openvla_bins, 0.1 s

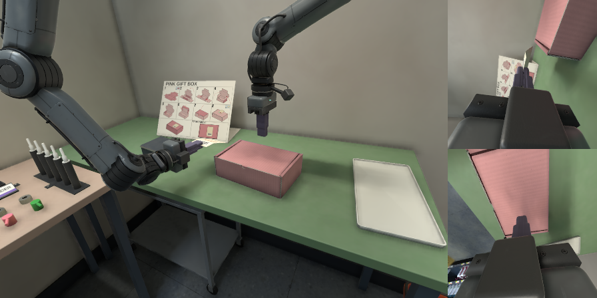R 125 -55 722, 7 89 44, 61 -39 69, 0. L -89 -15 761, 64 -35 69, 5 91 41, 0. Base. Camera 445, -7 -89 -44

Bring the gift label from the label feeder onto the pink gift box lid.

128 128 128 128 128 128 0 144 130 122 128 128 128 0 128 128 128
